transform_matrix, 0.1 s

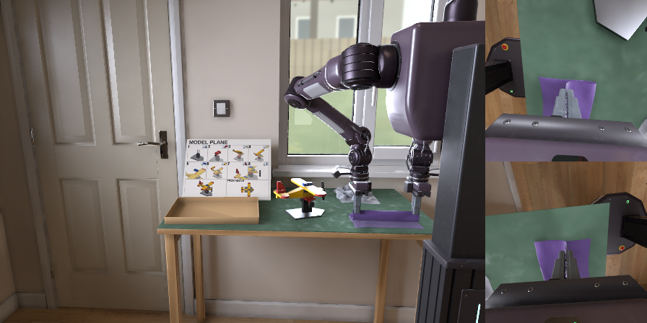R 389 -90 50, 0 0 -100, -100 1 0, 2. L 392 126 50, 0 0 -100, 100 -1 0, 2. Base. Camera -862 465 514, 97 8 -21, 8 -100 -1
right matrix: -0.013 -1.000 0.000 0.389 -1.000 0.013 0.003 -0.090 -0.003 0.000 -1.000 0.050; gripper: 0.002
left matrix: 0.011 1.000 -0.001 0.392 1.000 -0.011 -0.002 0.126 -0.002 -0.001 -1.000 0.050; gripper: 0.002
base: 0.000 0.000 0.000

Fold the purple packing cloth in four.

right matrix: -0.013 -1.000 0.004 0.368 -1.000 0.013 0.005 -0.090 -0.005 -0.004 -1.000 0.027; gripper: 0.003
left matrix: 0.012 1.000 0.002 0.371 1.000 -0.012 -0.004 0.126 -0.004 0.002 -1.000 0.028; gripper: 0.003
